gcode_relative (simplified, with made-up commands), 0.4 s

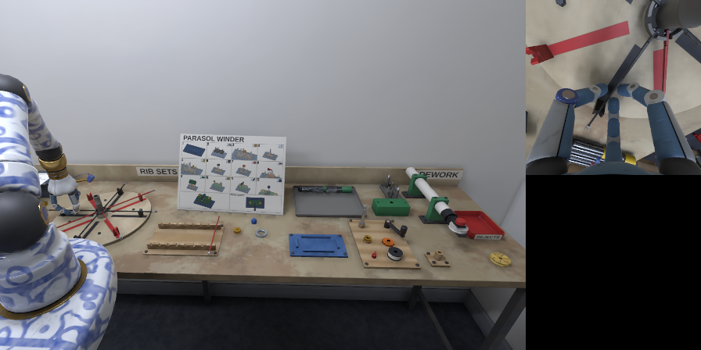R 518 275 39, 2 3 -100, -100 -2 -2, 16, tips 0 -18 146, 13 8 146, -12 8 146. Base. Camera -345 -481 681, 87 4 -49, 4 -100 -1

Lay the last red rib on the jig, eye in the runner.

G91 G1 X0.3 Y-0.8 Z13.7 A0.0 B0.0 C0.0 S19.5
M100 (thumb) 0.0 1.5 0.5
